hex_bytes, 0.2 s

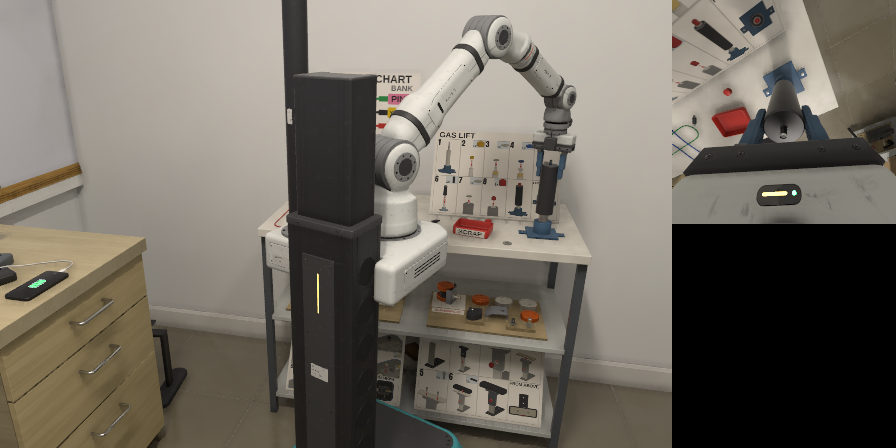R 635 411 1576, -1 100 0, 80 1 -60, 50. Base. Camera 606, 0 34 94, 100 0 0

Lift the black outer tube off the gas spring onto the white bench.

8008037FA800800800A34800800800
